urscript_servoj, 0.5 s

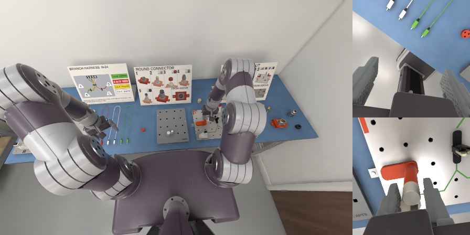R joints 11 41 31 93 -1 14 -9, 424 -259 98, 0 -1 -100, -1 -100 1, 36. L joints 32 6 39 112 0 23 -6, 307 344 226, 0 0 -100, 45 -89 0, 94. Torso joints 880. Base. Camera 8 -6 876, 49 -5 -87, -9 -100 0
servoj([0.1869, 0.7224, 0.5380, 1.6282, -0.0243, 0.2486, -0.1564]) # right
rq_move(157) # right
servoj([0.5651, 0.1033, 0.6836, 1.9587, 0.0002, 0.3951, -0.1016]) # left
rq_move(0) # left
set_torso([0.880])
set_base([0.000, 0.000, 0.0000])

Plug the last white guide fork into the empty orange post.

servoj([0.1837, 0.6716, 0.5311, 1.6612, -0.0242, 0.2724, -0.1580]) # right
servoj([0.5668, 0.1018, 0.6842, 1.9605, 0.0010, 0.3939, -0.1038]) # left
